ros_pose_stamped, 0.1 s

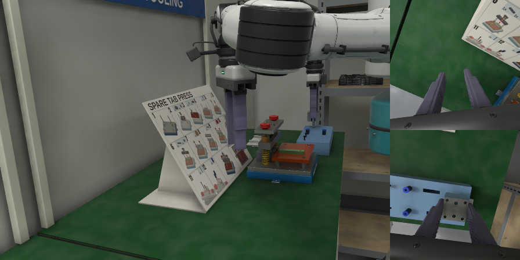R 432 -453 102, 0 -1 -100, 22 -98 1, 45. L 360 300 178, 0 0 -100, 75 -67 0, 39. Base. Camera -11 934 370, 59 -78 -22, -80 -60 -6
right_pose: {position: {x: 0.4323, y: -0.4527, z: 0.1024}, orientation: {x: 0.994, y: 0.109, z: 0.000, w: 0.003}}
right_gripper: {position: 0.0453}
left_pose: {position: {x: 0.3601, y: 0.2996, z: 0.1776}, orientation: {x: 0.913, y: 0.409, z: -0.001, w: 0.000}}
left_gripper: {position: 0.0388}
base: {forward: 0.0000, left: 0.0000, turn_left: 0.000}

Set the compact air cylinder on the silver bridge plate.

right_pose: {position: {x: 0.4330, y: -0.4305, z: 0.1341}, orientation: {x: 0.994, y: 0.109, z: 0.000, w: 0.003}}
right_gripper: {position: 0.0354}
left_pose: {position: {x: 0.3598, y: 0.2995, z: 0.1776}, orientation: {x: 0.912, y: 0.410, z: -0.001, w: 0.001}}
base: {forward: 0.0000, left: -0.0001, turn_left: 0.000}
